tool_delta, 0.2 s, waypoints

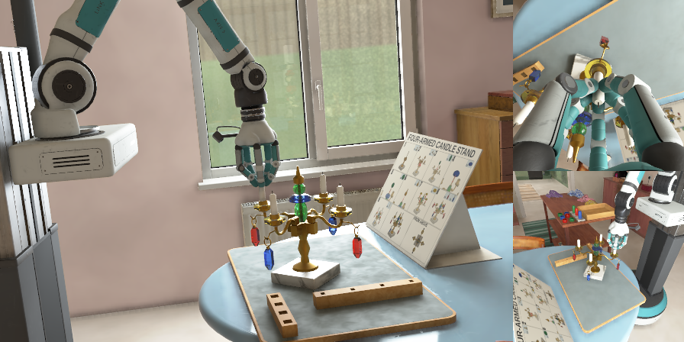R -15 293 1545, 3 100 -3, 94 -2 33, 10, tips 0 -14 146, 13 -4 146, 8 10 146, -7 10 146, -12 -4 146. Base. Camera 543, -2 17 99, 100 9 0

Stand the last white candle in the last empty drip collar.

R501498511499499500490t500507496i489504494m493491494r507491494l511504494 B500500500
